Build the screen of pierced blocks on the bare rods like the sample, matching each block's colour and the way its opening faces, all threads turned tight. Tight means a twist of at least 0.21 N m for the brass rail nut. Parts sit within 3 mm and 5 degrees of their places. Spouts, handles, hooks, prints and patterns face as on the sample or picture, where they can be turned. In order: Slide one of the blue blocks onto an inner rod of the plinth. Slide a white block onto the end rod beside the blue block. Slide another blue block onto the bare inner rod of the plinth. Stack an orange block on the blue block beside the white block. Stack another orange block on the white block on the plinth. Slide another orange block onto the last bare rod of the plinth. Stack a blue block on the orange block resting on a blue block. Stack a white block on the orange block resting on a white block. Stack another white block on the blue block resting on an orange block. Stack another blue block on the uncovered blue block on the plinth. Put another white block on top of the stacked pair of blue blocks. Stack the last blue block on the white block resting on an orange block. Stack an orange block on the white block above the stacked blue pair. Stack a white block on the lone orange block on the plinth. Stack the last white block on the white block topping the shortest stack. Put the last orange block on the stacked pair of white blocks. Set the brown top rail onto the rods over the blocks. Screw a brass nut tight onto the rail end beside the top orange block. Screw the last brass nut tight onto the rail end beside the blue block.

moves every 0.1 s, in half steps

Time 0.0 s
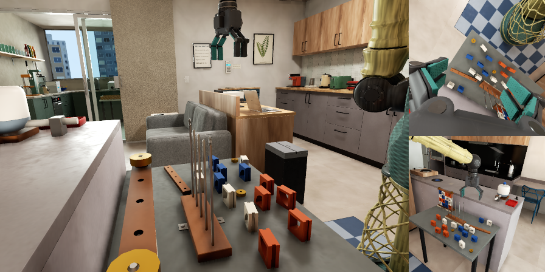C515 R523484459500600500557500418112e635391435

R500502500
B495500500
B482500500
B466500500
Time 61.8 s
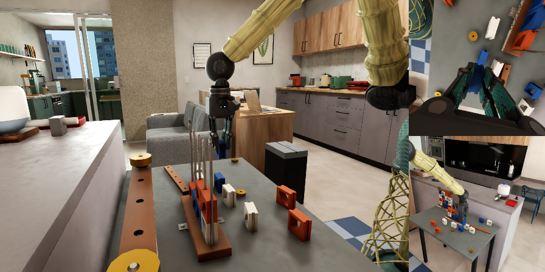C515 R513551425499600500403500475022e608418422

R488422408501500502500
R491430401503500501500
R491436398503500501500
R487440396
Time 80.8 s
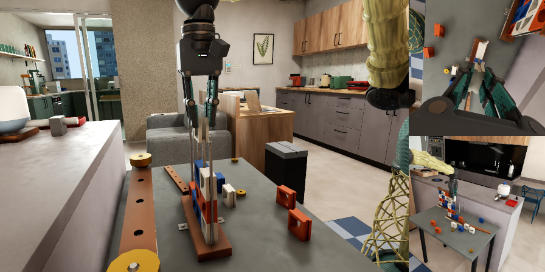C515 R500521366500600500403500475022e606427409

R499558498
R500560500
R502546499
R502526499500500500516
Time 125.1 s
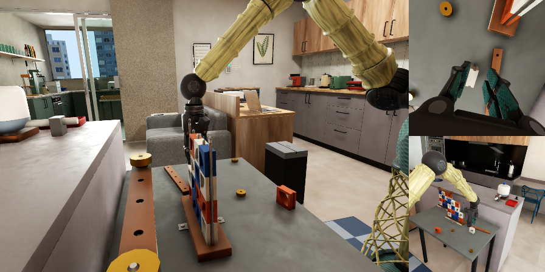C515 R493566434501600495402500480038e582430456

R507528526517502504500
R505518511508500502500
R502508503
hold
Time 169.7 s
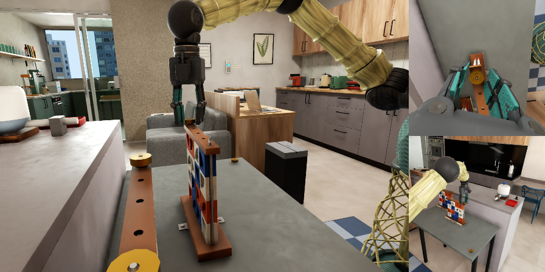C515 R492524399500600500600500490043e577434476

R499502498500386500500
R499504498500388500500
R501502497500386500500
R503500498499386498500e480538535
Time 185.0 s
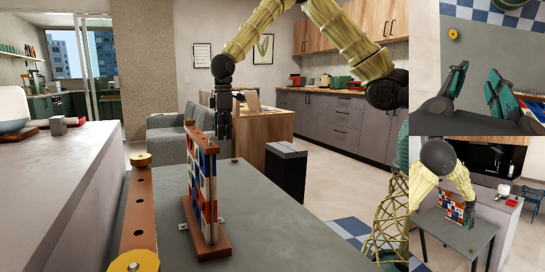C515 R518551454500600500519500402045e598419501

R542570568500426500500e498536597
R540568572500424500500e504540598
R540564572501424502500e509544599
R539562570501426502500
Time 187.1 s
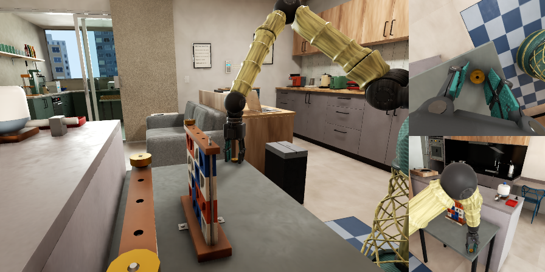C515 R531583480500600500590500456039e593433523

hold
hold
R502498499
R502490499
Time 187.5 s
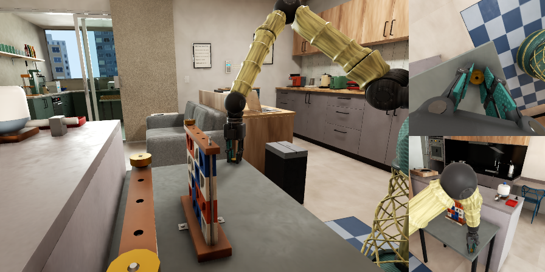C515 R531583480500600500590500456026e593433523

R500480496500496500492
R496470476500484500500
R493462452498470501500
R488452427496450500500e507508522
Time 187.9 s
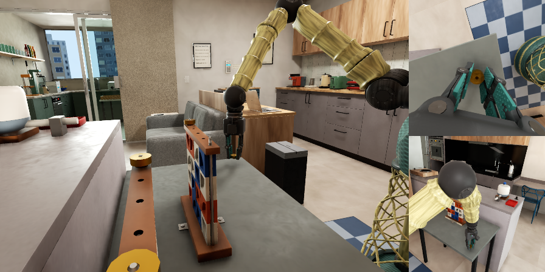C515 R530575473499600499596500472026e595432524

R486440404496436500500e500518529
R482434395496428500500
R481434390494426499500
R482436388494428499500
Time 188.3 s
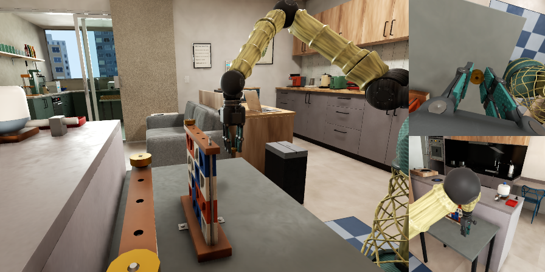C515 R526563453501600497598500518026e592436527

R483438389496428500500
R482440388497428499500
R484440387500430500500e463512450
R484442387501430502500
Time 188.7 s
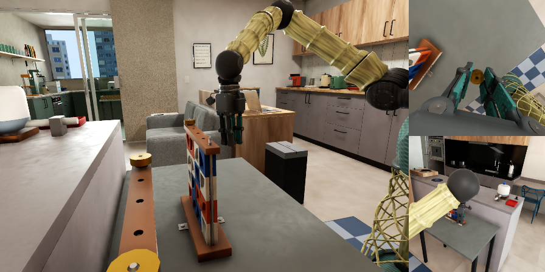C515 R522548426503600498571499571026e584439518

R484442387499430503500
R484444384499430503500
R481446383499430503500
R480448384499430503500
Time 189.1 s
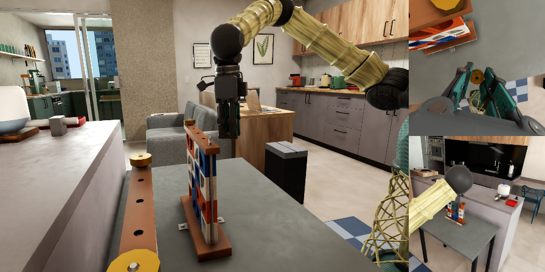C515 R518535401503600500525500597026e577439501

R480448384499428503500
R480450384498428504500
R479454383498428504500e477516413
R476456382499426503500e475524406
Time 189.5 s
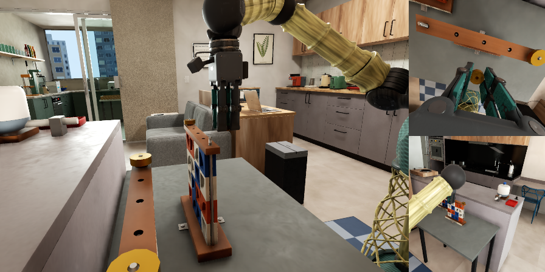C515 R513524376501600500471500596026e571442481

R473462384499428503500e478526400
R468472385498434501500
R467484395498444501500
R472500423498464501500
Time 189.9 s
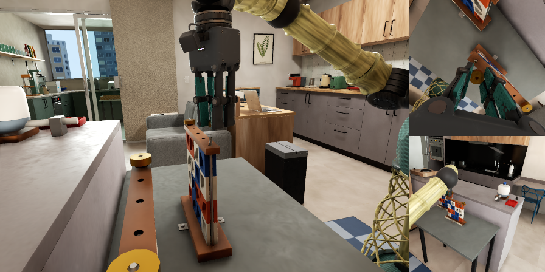C515 R507518353501600501432500573025e567449458

R479512454499482503500
R488510482
R496504498498500501500
R499502503
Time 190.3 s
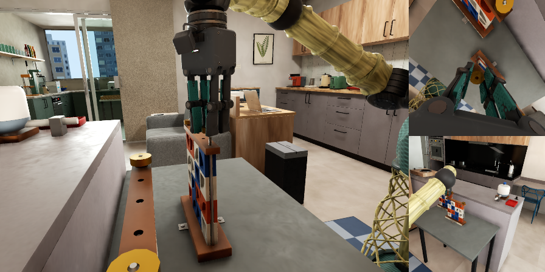C515 R504520349500600500429500570025e566452451

hold
hold
hold
hold
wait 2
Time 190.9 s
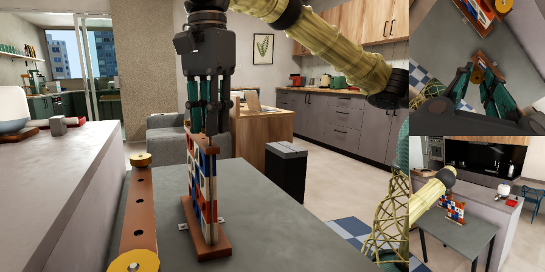C515 R504520349500600500429500570025e566452452

R501504502
R501508502498500501500
R501508502
R501508502
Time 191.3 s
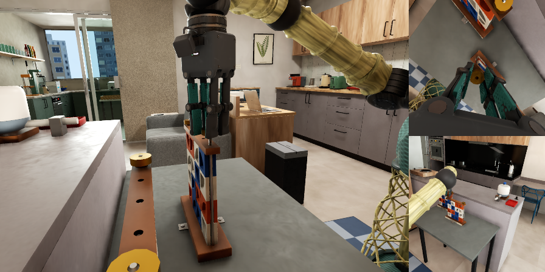C515 R504521349500600499429501570025e566452453

R500510500
R502512499
hold
hold
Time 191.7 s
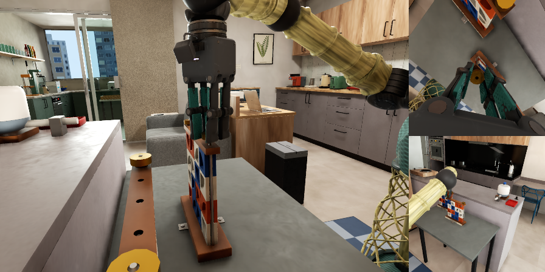C515 R504523349500600499429501570025e565452453

hold
hold
hold
R500506500
R500510500503498501500
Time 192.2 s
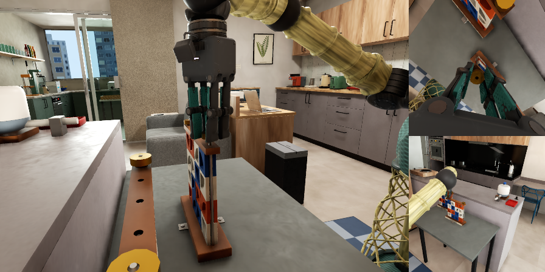C515 R504523349500600499429501570025e565452453

R500510500
R500508500500506500500
R500506500498544501500
R498504501500586500500
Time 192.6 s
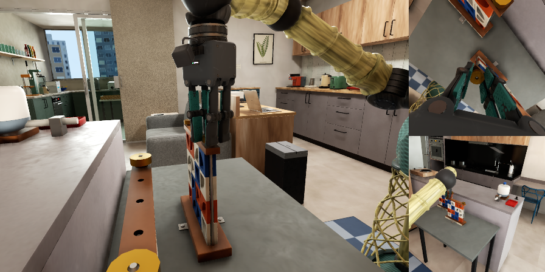C515 R504524349500600500432500574026e566452451

R498504501500606500500e518474484
R498504501500612500500
R498504501500614500500
R498504501501612502500
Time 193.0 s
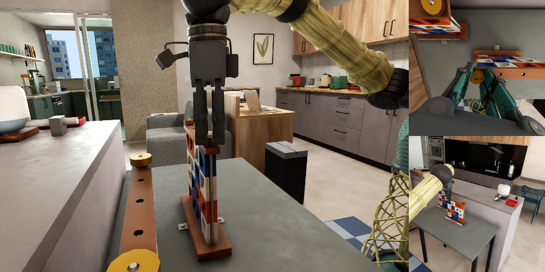C515 R504524349500600499514501599025e570446448

R500504500503612501500e529470474
R498504501503614501500
R498504501501614502500
R498504501501616502500
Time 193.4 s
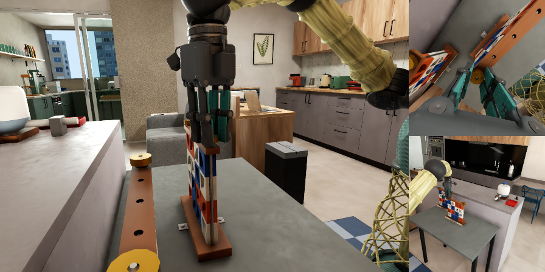C515 R504524349500600500583500555025e576440442

R498504501502618499500
R498504501500618500500
R500504500501618502500e535476463
R500504500503618501500
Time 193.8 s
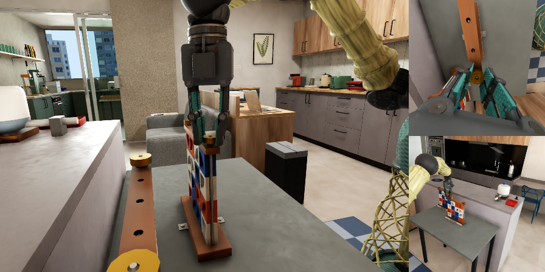C515 R504524349500600499598500482025e583435434

R500504500502618499500
R500504500501618502500
R500504500501618502500
R500504500502618499500
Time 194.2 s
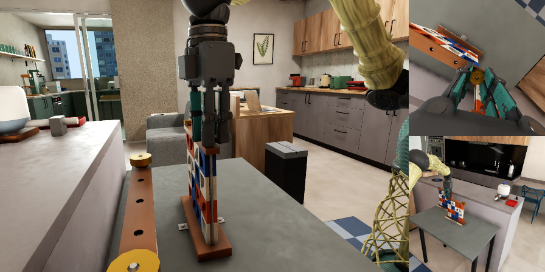C515 R505524349500600499539499408025e592431424

R500502500502616499500
R500502500501616502500
R500502500501618502500
R500502500503618501500
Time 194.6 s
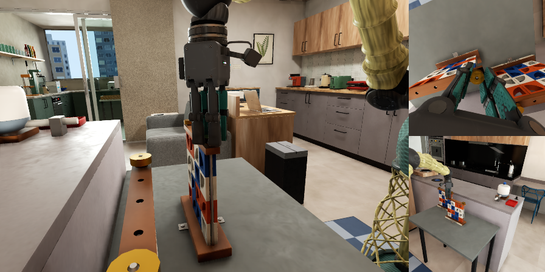C515 R505524349500600499454499411025e600430412

R500502500502618499500
R500502500500618500500e533506452
R501502502501618502500
R499502503503618501500
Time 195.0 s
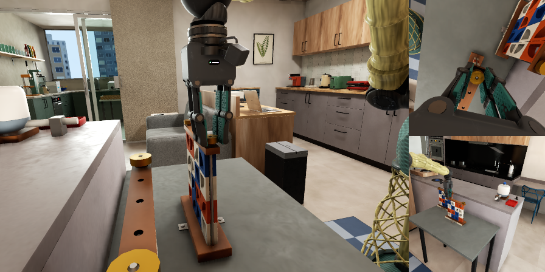C515 R505524349500600499402500479025e607432401

R499502503502618499500
R499502503503618501500
R499502503503618501500
R498502504503618501500
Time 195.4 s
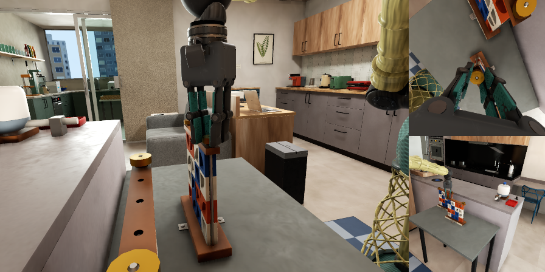C515 R505524349500600499422500562025e614437390

R498502504501590502500
R498502504501544502500
hold
hold
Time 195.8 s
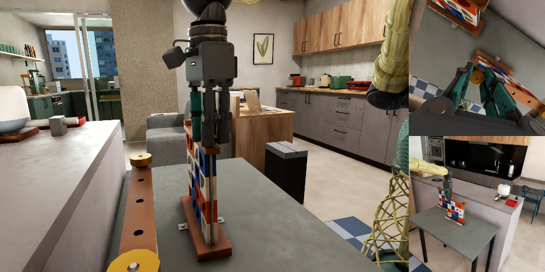C515 R505524349500600499454500589025e616440386

R498502504501500502517
hold
R498502501
R502502499502498499500
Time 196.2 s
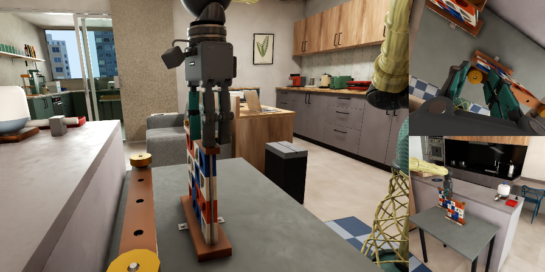C515 R504524349499600500454500589043e616440386

R502502499502494499500
R502502499500474500500
R502502499500452500500
R502502499500442500500
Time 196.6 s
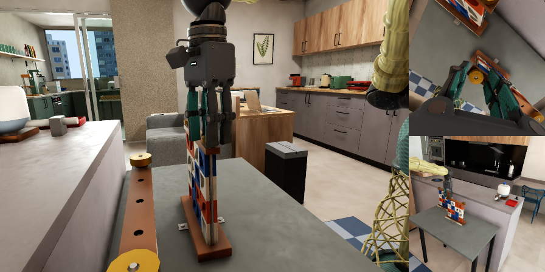C515 R504524349500600500438500579043e615439387

R502502499500436500500
R502502499500416500500
R503500501500394500500
R502500499499384498500
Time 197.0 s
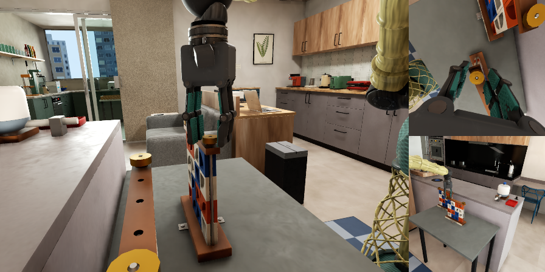C515 R505524349499600500404499528043e611435394

R502500499499382498500
R500502500500380500500
R500502500500380500500
R502502499500382500500
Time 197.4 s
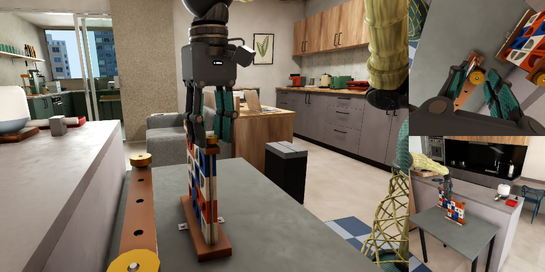C515 R505524349500600500418500442043e605431405

R500502500500382500500
R501502502499382498500
R500500500499382498500e458496563
R498502501500382500500
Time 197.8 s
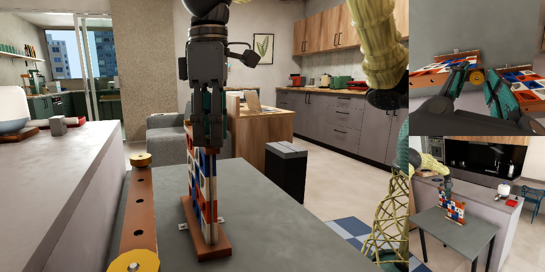C515 R505524349500600500493500400043e596430417

R498502501500380500500
R502502499500380500500
R500500500500382500500
R501502502500382500500
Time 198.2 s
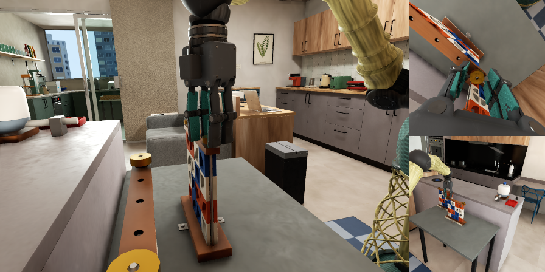C515 R504524349499600500565500424043e588432428

R500502500500382500500
R500504500500382500500
R500502500502382499500e462526544
R502502499502384499500
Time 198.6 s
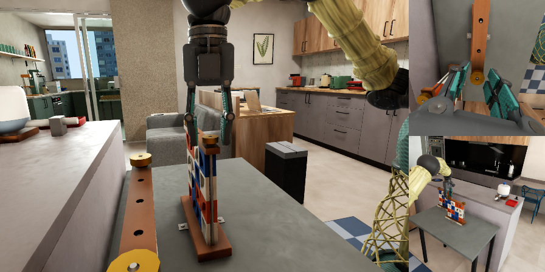C515 R504524349499600501599501513043e580437437

R500502500499386498500
R502502499499386498500
R502502499500386500500
R502502499500388500500
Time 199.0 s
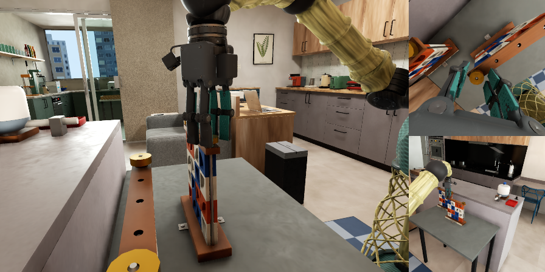C515 R504524349500600500555500583043e573443444

R500502500500388500500
R500502500500388500500e474532526
R502502499499390498500
R502502499499392498500
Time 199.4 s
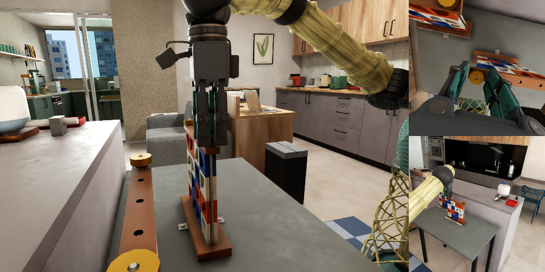C515 R504524349500600500475500597043e568449450

R502500499500392500500
R502500499500408500500
R502502499500450500500
hold
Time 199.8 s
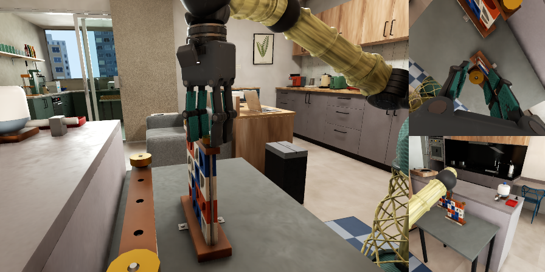C515 R504524349500600500424500565043e565453452

hold
R502500499500500500500
hold
R500502500500500500477
